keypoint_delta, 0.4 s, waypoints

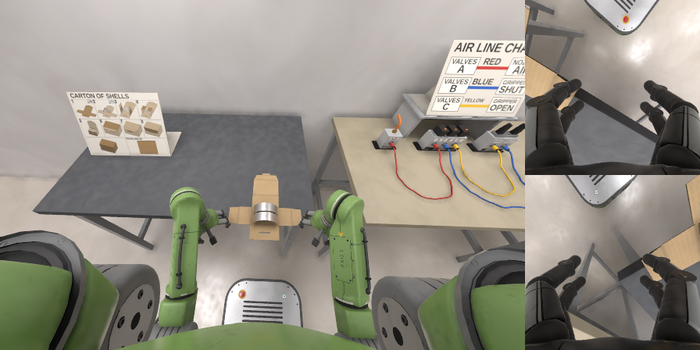R 204 664 223, -2 99 11, -81 -8 58, 88, tips 19 -53 147, 18 51 147, -18 51 147, -18 -52 147. L -192 673 230, 2 100 8, -84 6 -54, 89, tips 18 53 147, 18 -52 146, -18 -53 147, -18 53 147. Base. Head 2 54. Camera 697, 0 81 59, 100 0 0

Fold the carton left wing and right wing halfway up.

R495535495503499488500502499t500500500i500501500m500502500r500499500 L508527500497501497504501502t500500500i500500500m500499499r500500500 B500500500
